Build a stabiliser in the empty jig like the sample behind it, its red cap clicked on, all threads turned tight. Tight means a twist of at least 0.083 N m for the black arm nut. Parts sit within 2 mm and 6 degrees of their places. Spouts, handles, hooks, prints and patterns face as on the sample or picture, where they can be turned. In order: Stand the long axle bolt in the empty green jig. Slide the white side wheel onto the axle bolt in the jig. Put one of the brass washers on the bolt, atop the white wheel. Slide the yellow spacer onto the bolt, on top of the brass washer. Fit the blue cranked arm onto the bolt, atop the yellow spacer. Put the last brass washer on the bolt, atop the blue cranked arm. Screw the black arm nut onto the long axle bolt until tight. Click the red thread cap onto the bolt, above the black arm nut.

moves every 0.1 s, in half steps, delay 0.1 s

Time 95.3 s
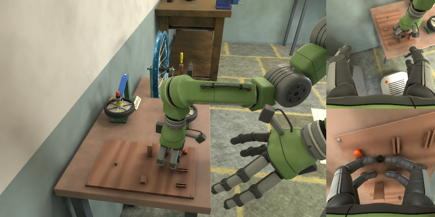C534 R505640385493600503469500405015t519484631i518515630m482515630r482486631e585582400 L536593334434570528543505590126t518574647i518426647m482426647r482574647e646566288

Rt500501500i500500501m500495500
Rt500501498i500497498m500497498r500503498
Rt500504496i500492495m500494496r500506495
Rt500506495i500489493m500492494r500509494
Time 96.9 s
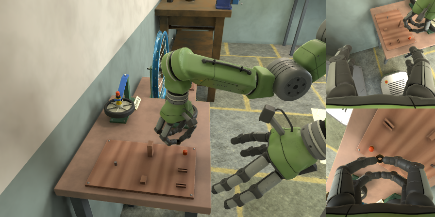C534 R509625398497600502407498464010t519486631i518512631m482507628r482495628e587577404 L536593334434570528543505590126t518574647i518426647m482426647r482574647e646566288

R519466562497584496500
R518466560498586498500
R518466558500586498500
R517468554501586496500
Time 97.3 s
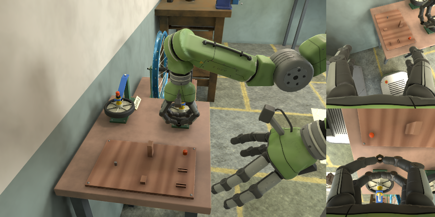C534 R513618411500600501403500525010t519486631i518512631m482507628r482495628e588572407 L536593334434570528543505590126t518574647i518426647m482426647r482574647e646566288

R515470552501586496500
R515472550503586495500
R517472550503586495500e498472512 Le500502500
R517470548503584495500
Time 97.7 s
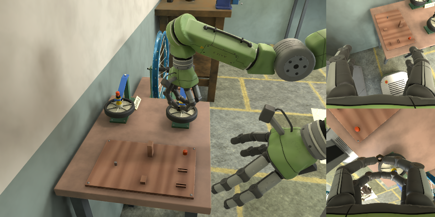C534 R516612422504600501436502577010t519486631i518512631m482507628r482495628e588565410 L536593334434570528543505590126t518574647i518426647m482426647r482574647e646566288

R515472548503584495500
R514474546503580495500
R514476543503572495500
R511484535502556498500
